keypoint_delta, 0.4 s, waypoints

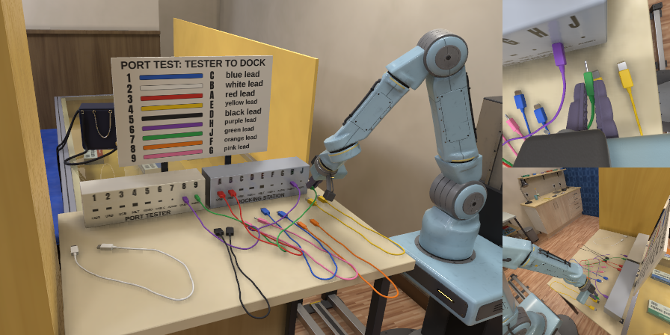R 205 532 1198, -29 82 49, 91 8 41, 9. Base. Camera 599, 2 38 93, 100 -5 0

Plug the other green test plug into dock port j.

R492508519509499505493498498 B500500500
